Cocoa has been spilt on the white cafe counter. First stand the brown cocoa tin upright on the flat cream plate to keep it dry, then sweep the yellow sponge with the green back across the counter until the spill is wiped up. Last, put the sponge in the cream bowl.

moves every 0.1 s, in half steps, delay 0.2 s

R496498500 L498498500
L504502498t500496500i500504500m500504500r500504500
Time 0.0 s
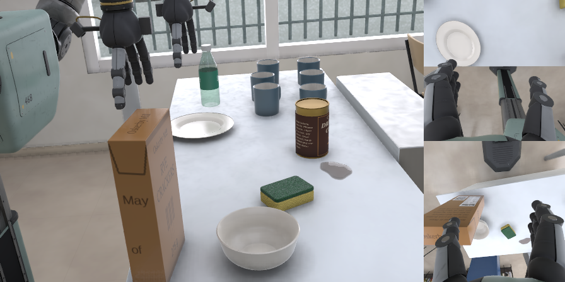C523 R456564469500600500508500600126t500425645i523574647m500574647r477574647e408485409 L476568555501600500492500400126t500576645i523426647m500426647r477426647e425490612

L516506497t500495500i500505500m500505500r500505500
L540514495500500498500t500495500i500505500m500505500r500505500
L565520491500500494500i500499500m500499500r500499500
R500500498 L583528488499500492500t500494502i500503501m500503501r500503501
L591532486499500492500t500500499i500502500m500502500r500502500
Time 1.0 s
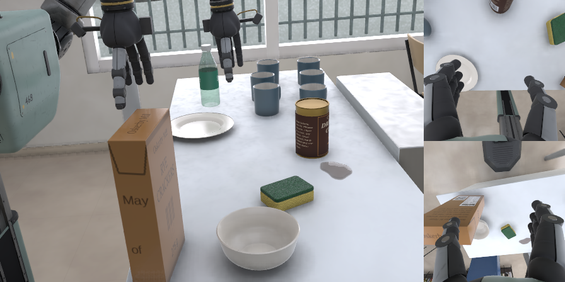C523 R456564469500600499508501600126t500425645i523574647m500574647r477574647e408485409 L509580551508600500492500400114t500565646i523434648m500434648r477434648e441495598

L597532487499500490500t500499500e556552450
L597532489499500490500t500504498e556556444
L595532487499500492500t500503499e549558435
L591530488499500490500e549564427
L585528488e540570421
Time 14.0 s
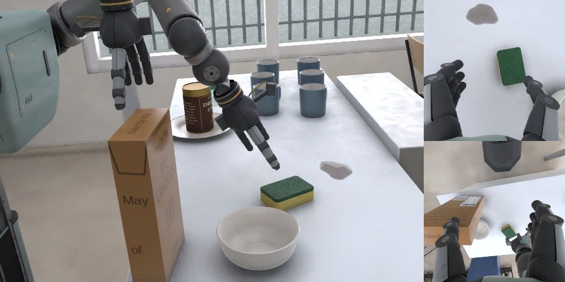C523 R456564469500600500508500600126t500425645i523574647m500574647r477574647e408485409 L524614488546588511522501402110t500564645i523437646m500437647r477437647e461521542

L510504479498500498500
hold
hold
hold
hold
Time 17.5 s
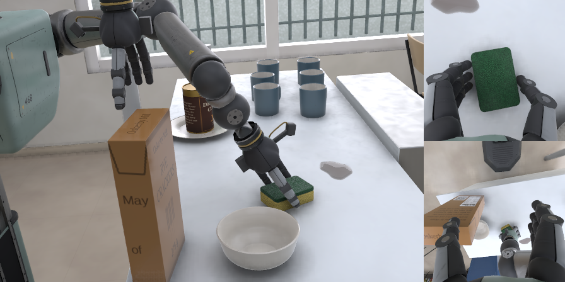C523 R456564469500600500508500600126t500425645i523574647m500574647r477574647e408485409 L532632483548587511522500402070t500543647i523455648m500455648r477454648e464541535

Lm500506499r500515499
Lr500507499
Lr500507498
Lr500505498
Lr500502499
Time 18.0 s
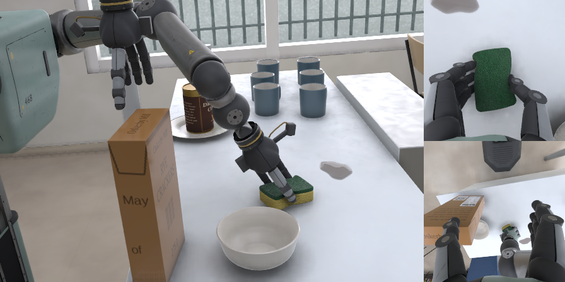C523 R456564469500600500508500600126t500425645i523574647m500574647r477574647e408485409 L532632483548587511522500402051t500529647i523459647m500460647r477465647e464541535

Lr500499500
hold
L498496504
L502484506500502500500
L507472509500506502500r500502500
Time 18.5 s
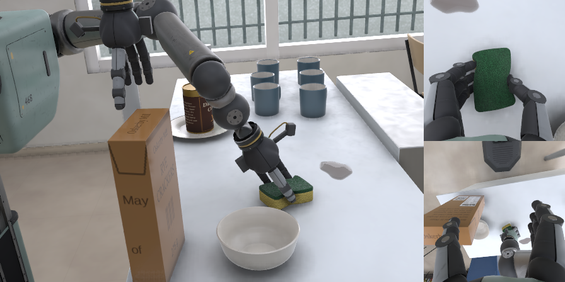C523 R456564469500600500508500600126t500425645i523574647m500574647r477574647e408485409 L532632483548587511522500402050t500527646i523459647m500460647r477462647e464541535

L525468516500518502500
L542472525500532500500
L550486530498538500500
L556494532498538500500
L556502532498538500500
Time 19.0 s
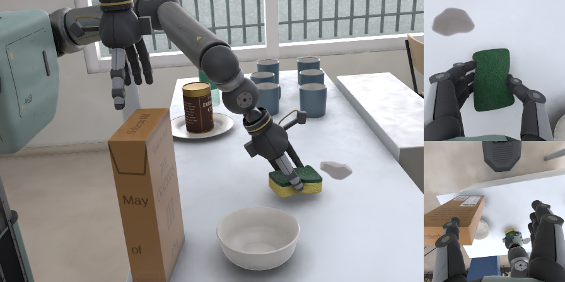C523 R456564469500600500508500600126t500425645i523574647m500574647r477574647e408485409 L539626486548588503505501400049t500527646i523459647m500460647r477461647e465537541

L556504530498538500500
L554504528498538500500
L552502528498536500500
L544502525500528498500e507534509
L531502518500516498500
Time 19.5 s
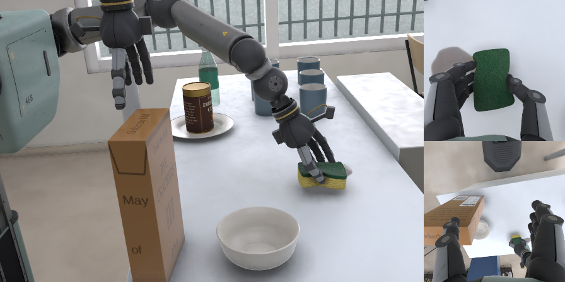C523 R456564469500600500508500600126t500425645i523574647m500574647r477574647e408485409 L555627494545588485469500405049t500527646i523459647m500460647r477461647e469538552

L515500511500508500500
hold
hold
hold
hold
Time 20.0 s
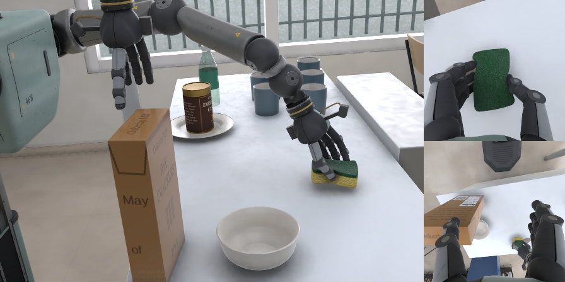C523 R456564469500600500508500600126t500425645i523574647m500574647r477574647e408485409 L561628496543588480458500409049t500527646i523459647m500460647r477461647e470543554

hold
L498510506
L501520512
L506522525
L511518537
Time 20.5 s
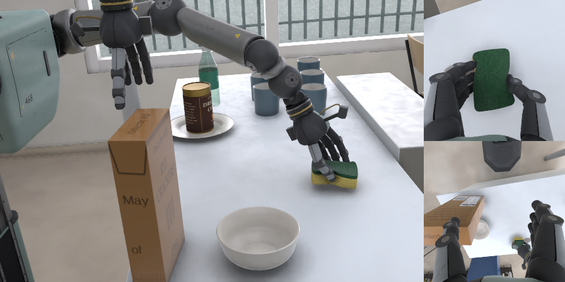C523 R456564469500600500508500600126t500425645i523574647m500574647r477574647e408485409 L561630497544588480458500409049t500527646i523459647m500460647r477461647e470543554

L517510549
L522504560r500503500
L524504562r500504500
L524504562r500505501
L522504562r500506501
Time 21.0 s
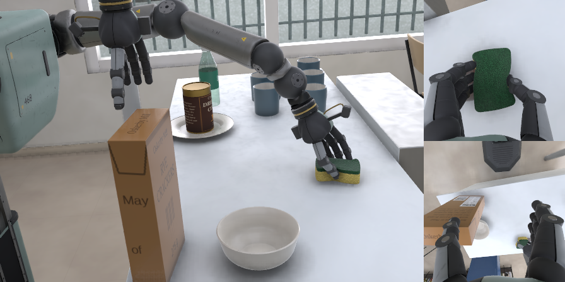C523 R455564469500600500508500600126t500425645i523574647m500574647r477574647e408485409 L567632510544588480458500409049t500527646i523459647m500460647r477463646e471546559

L522504562
L522506562498498500500r500502500
L520506562r500498500
L510506561r500495500
L496506556r500492500
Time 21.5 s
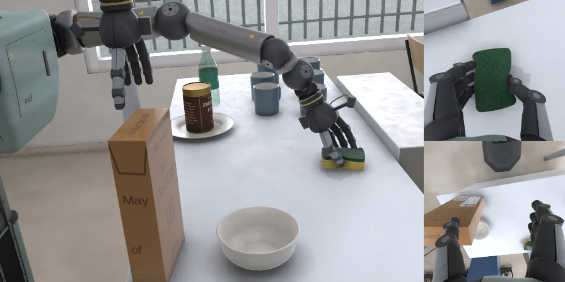C523 R456564469500600500508500600126t500425645i523574647m500574647r477574647e408485409 L573632523544587480459500409049t500527646i523459647m500460647r477468647e471548563

L473506542r500491500
L454506523r500492500
L450504492r500497500
L454504465r500504501
L462504447r500512501
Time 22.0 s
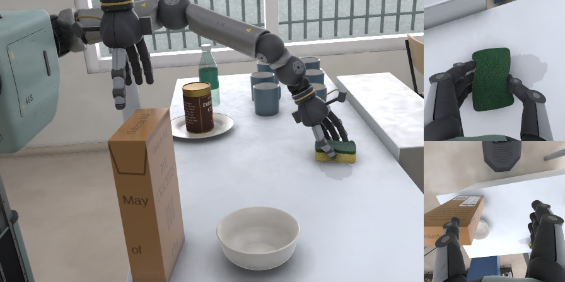C523 R456564469500600500508500600126t500425645i523574647m500574647r477574647e408485409 L568632532545587480459500409049t500526646i523459647m500459647r477456646e470542578

L466504439r500512501
L469506436
L468506438
L468506438
L468506440
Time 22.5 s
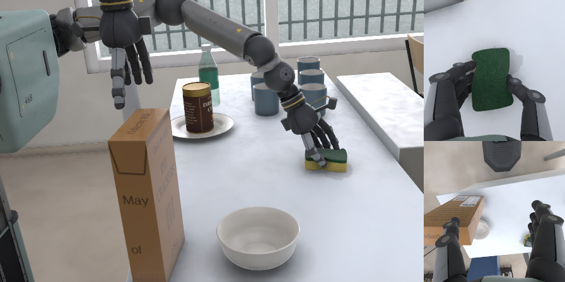C523 R456564469500600500508500600126t500425645i523574647m500574647r477574647e408485409 L560632518545587481459501409049t500526646i523459647m500459647r477459647e470540573

L468506440498502500500
L470506442
L473504452
L480504465
L487504481
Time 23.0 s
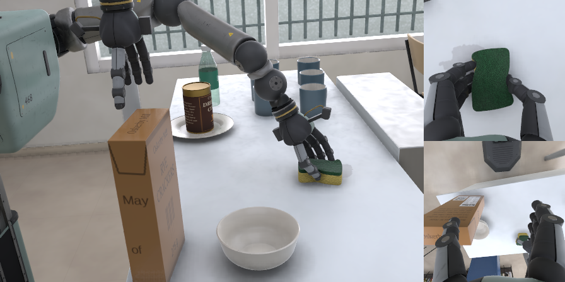C523 R456564469500600500508500600126t500425645i523574647m500574647r477574647e408485409 L554632505545587481459501409049t500526646i523459647m500459647r477459647e470540567

hold
hold
L492492493
L489478487
L478458468498504500500
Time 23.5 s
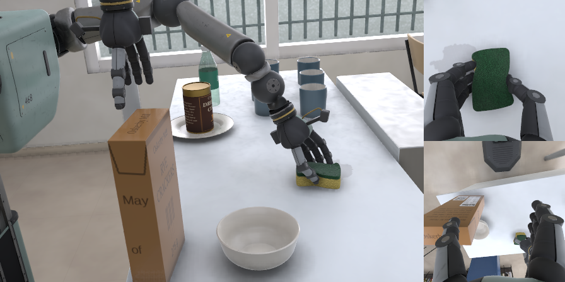C523 R456564469500600500508500600126t500425645i523574647m500574647r477574647e408485409 L553632502545587481459501409049t500526646i523459647m500459647r477460647e470540565

L464446447498510498500
L453448428496520498500
L448458420496528496500
L446462418496530496500
L446462418496530496500
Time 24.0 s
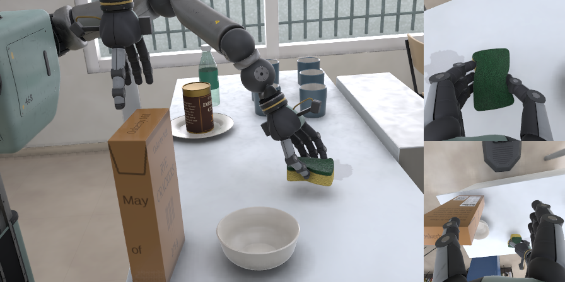C523 R456564469500600500508500600126t500425645i523574647m500574647r477574647e408485409 L544621488543586474449500414049t500526646i523459647m500459647r477462648e469533563

L446466416496530496500
L446472416494532498500
L444478414494532498500
L444484412494530498500
L444492412494530498500
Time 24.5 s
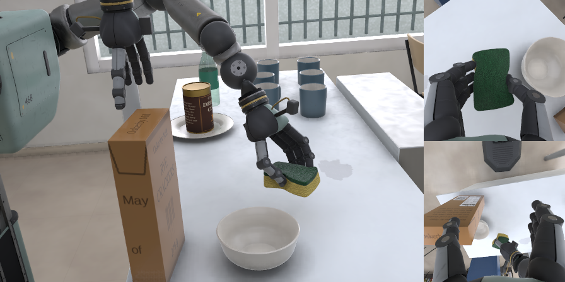C523 R456564469500600500508500600126t500425645i523574647m500574647r477574647e408485409 L528612461535583457424499435049t500526646i523459647m500459647r477462648e466528555

L442496412494530498500
L446498418496526498500
L453498428496520498500
L466500447
L478504470
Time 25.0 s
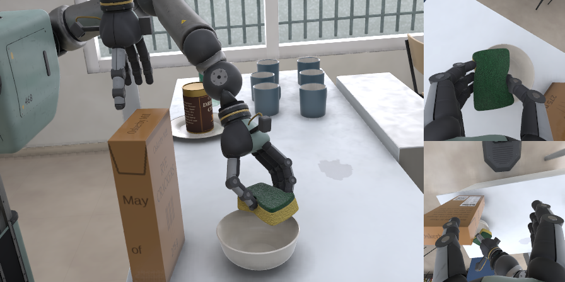C523 R456564469500600500508500600126t500425645i523574647m500574647r477574647e408485409 L515611439526581447411499455049t500526646i523459647m500459647r477462648e464529544

L489504489
hold
hold
hold
hold
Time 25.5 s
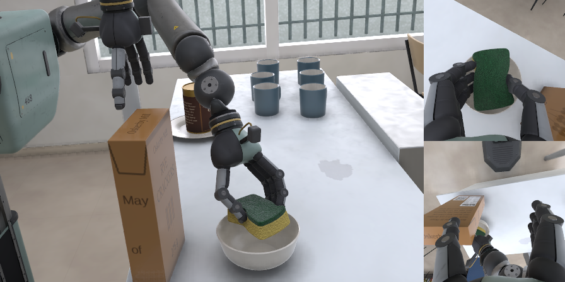C523 R456564469500600500508500600126t500425645i523574647m500574647r477574647e408485409 L511612432525580446410499457049t500526646i523459647m500459647r477462648e463531538

hold
L498508504
L498522506
L498534506
L498538506
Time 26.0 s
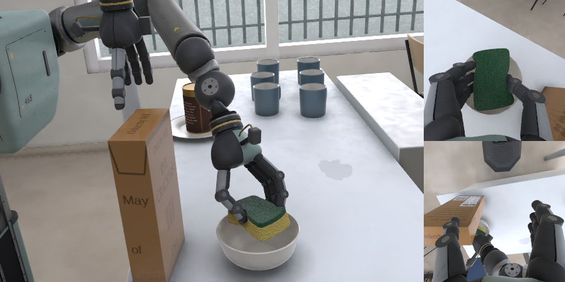C523 R456564469500600500508500600126t500425645i523574647m500574647r477574647e408485409 L511615433525581446410499457049t500526646i523459647m500459647r477462648e463532538

L498532504
L498520504
L498510504
hold
hold
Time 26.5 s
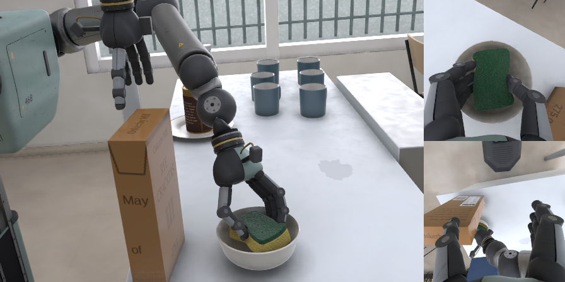C523 R456564469500600500508500600126t500425645i523574647m500574647r477574647e408485409 L511623433525581446410499457049t500526646i523459647m500459647r477462648e464537538

hold
Lt500511498i500509499m500509499r500505498
Lt500517498i500507500m500506500r500502499
Lt500520497i500502500m500502499r500498499
Lt500519497i500496500m500495499r500492499
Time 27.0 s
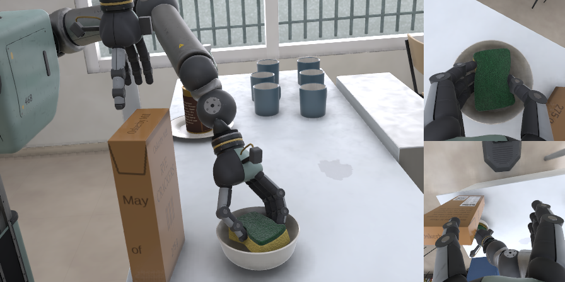C523 R456564469500600500508500600126t500425645i523574647m500574647r477574647e408485409 L511623433525580446410499457053t500532646i523462647m500462647r477464647e464537538

Lt500515497i500493499m500493499r500491499
L498496502i500493500m500493500r500493500
L498488502t500499501
L498476504t500494502i500498500
L496458506t500492502
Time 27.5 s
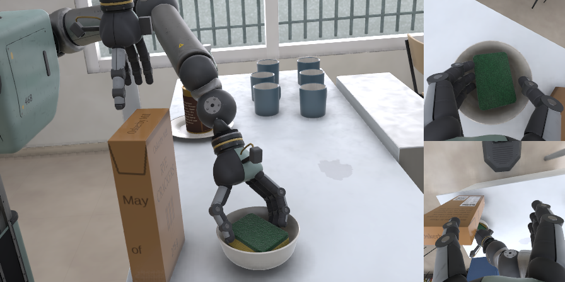C523 R456564469500600500508500600126t500425645i523574647m500574647r477574647e408485409 L511622433525580446410499457081t500555643i523455647m500456646r477455646e464536538

L495442508
L495428512t500497501
L491422515
L491440517
L493462514
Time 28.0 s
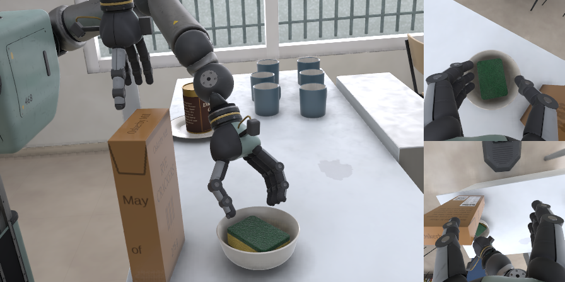C523 R456564469500600500508500600126t500425645i523574647m500574647r477574647e408485409 L511608435525580446410499457075t500547645i523455647m500455646r477455646e463529540

L495482508
hold
hold
hold
hold
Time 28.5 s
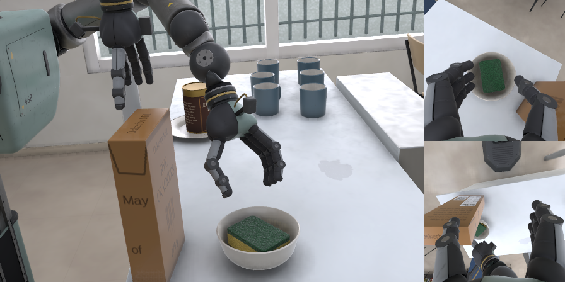C523 R456564469500600500508500600126t500425645i523574647m500574647r477574647e408485409 L510601436525580446410499457074t500547645i523455647m500455646r477455646e462523544

hold
hold
hold
L498498502
hold
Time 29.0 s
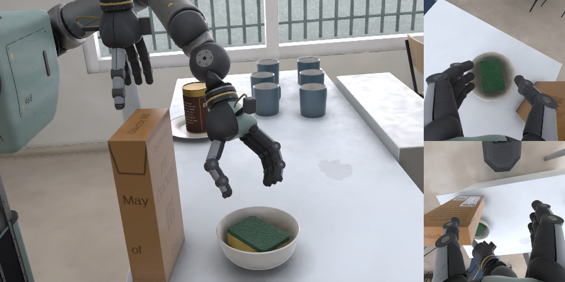C523 R456564469500600500508500600126t500425645i523574647m500574647r477574647e408485409 L510601436525580446410499457074t500547645i523455647m500455646r477455646e462523544

hold
hold
hold
hold
hold
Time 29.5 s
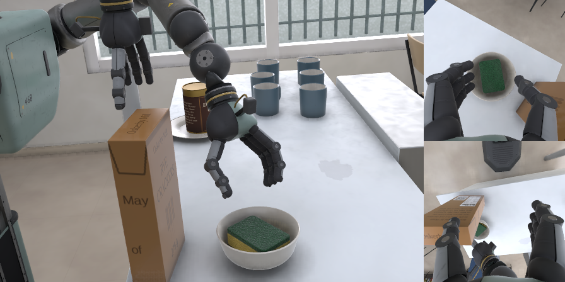C523 R456564469500600500508500600126t500425645i523574647m500574647r477574647e408485409 L510601436525581446410499457074t500547645i523455647m500455646r477455646e462523544

hold
hold
hold
hold
hold
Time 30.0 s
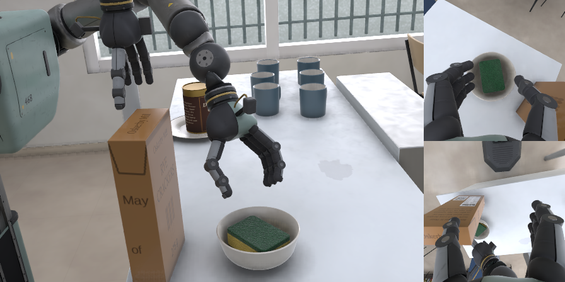C523 R456564469500600500508500600126t500425645i523574647m500574647r477574647e408485409 L510601436525580446410499457074t500547645i523455647m500455646r477455646e462523544

done
